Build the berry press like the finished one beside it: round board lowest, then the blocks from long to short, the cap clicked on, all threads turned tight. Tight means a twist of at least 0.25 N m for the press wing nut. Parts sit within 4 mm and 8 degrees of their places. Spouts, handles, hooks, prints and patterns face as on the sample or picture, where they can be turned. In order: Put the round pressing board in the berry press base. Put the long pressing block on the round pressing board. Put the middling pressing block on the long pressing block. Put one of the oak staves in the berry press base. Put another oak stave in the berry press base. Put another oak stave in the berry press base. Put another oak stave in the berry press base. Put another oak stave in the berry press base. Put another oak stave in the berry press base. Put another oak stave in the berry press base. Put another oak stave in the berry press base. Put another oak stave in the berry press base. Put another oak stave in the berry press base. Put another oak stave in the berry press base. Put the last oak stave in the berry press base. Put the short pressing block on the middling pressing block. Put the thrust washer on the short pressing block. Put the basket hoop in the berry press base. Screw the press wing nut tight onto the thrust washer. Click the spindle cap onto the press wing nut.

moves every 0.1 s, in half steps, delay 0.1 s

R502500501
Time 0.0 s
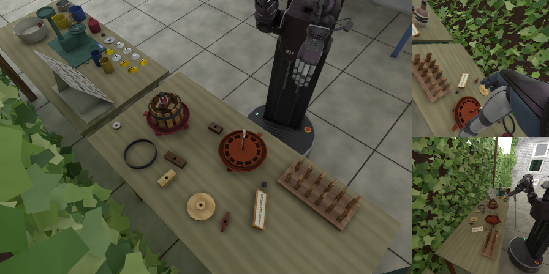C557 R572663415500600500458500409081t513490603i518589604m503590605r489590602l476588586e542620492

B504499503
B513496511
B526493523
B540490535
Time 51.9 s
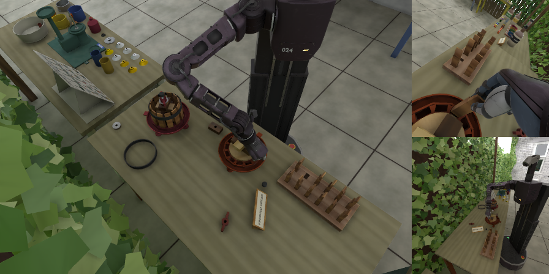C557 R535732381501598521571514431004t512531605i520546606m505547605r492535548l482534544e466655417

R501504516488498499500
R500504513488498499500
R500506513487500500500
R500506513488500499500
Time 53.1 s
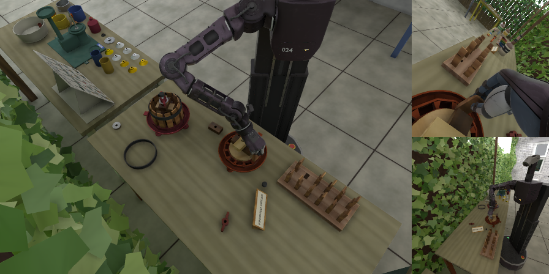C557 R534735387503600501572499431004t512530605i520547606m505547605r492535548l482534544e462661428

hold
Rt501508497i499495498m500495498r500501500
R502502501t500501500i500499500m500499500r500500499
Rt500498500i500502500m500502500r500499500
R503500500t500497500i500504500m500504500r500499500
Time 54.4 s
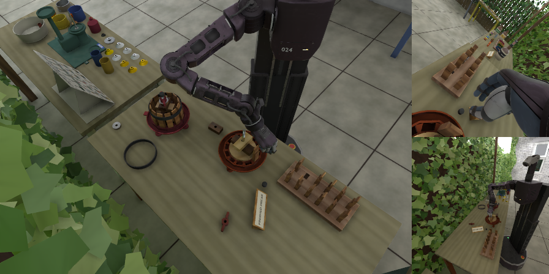C557 R544719379502600501572499431017t512524605i520555606m505554606r492534553l482533548e465656420

R604466421r500500502l500500501
R603470423499500502500l500500502
R604478421e600492420
R604484421e605492430
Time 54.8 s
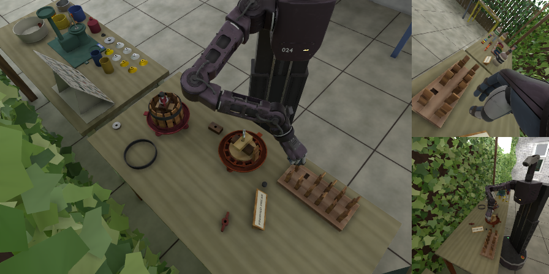C557 R565713363501600501572500431017t512524605i520555606m505554606r492534555l482533549e482656401

R605494420497502500500e609496440
R604508421
R602528424
R591550431499500502500
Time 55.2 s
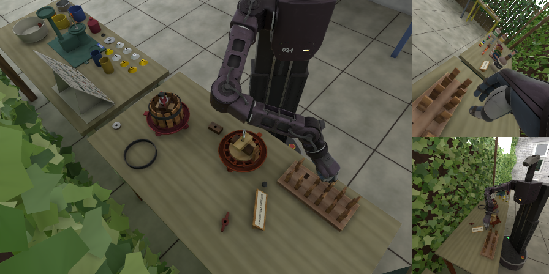C557 R586713347501600501571500430017t512524605i520555606m505554606r492534555l482533550e505655388

R573580445
R552604462
R526612480
R509602492496500502500e557572531
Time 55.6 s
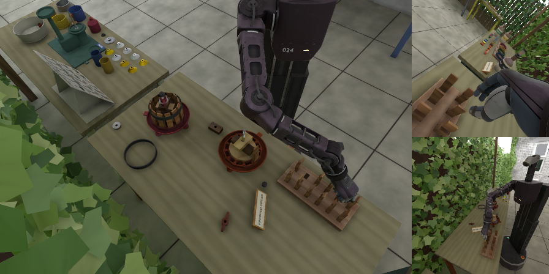C557 R600729336500600502572501430017t512524605i520555606m505554606r492534555l482533550e528663387

R498582499e538564532
R498560503
R498534503
hold
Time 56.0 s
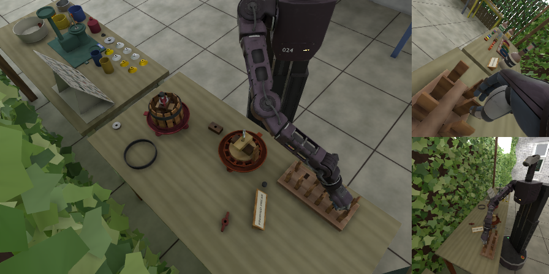C557 R600744336500600500572501430017t512524605i520555606m505554606r492534555l482533550e537675393

hold
hold
hold
R500508500t500506500i500493500m500494500
R498516499501500498500
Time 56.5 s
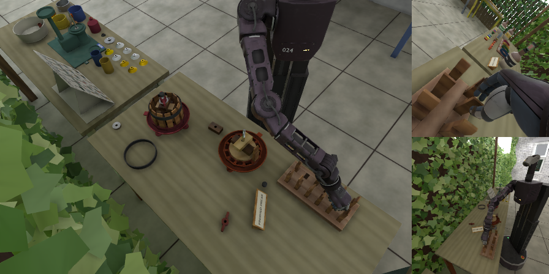C557 R600745336499600500572500430017t512525605i520554606m505554606r492534555l482533550e537676393

R500514500t500506500i500492500m500494500
Rt500506499i500492499m500494499
Rt500501499i500497499m500494499
Rt501506498i499496498m500498499
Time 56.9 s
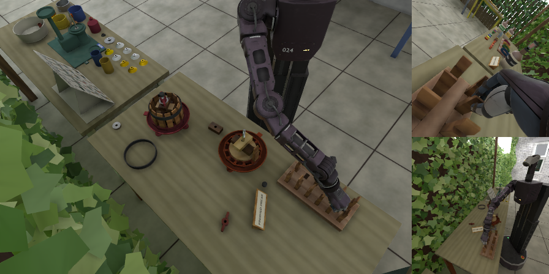C557 R600747335500600501572500430005t512529605i520547606m505547606r492534555l482533550e539677394

Rt502513496i499495498m500497498r500500498l500500498
Rt502519493i498493497m500495496
Ri498492497r500500497l501500498
Rt502516494i498491496m500493496l501501498
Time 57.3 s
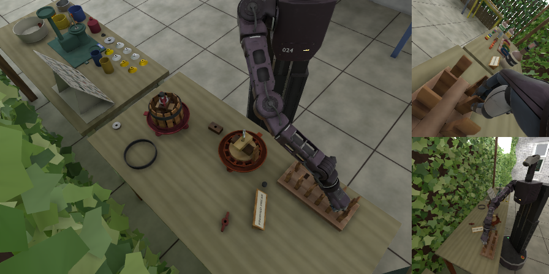C557 R600747335500600501572500430004t512531604i520547606m505547605r492534553l482533548e539677394

R500496503r499500498
R500480503r499500498l500500498
R499460502
R494436498i498491497r500500498l500500498
